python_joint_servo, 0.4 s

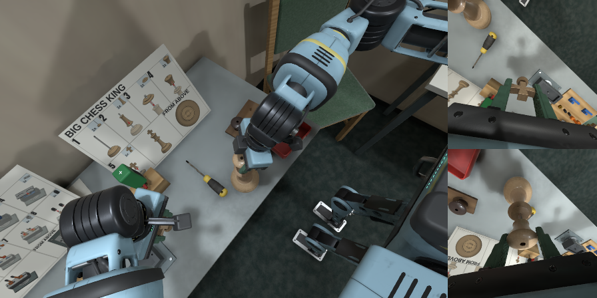R joints 110 -5 -89 89 -105 77 -134, 436 167 215, 22 26 -94, -76 65 0, 49. L joints -30 115 53 103 104 -87 59, 458 408 278, 0 1 -100, -45 89 1, 39. Torso joints 454. Base. Camera 297 295 762, 33 -21 -92, -75 -65 -12
right.servo_j([1.913, -0.080, -1.556, 1.549, -1.839, 1.338, -2.346])
right.gripper.move(0.049)
left.servo_j([-0.526, 2.003, 0.927, 1.800, 1.821, -1.512, 1.030])
left.gripper.move(0.039)
torso.move(0.454)
base.move(0.000, 0.000, 0.000)

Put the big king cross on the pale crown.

right.servo_j([1.864, -0.080, -1.604, 1.544, -1.890, 1.292, -2.336])
right.gripper.move(0.036)
left.gripper.move(0.024)
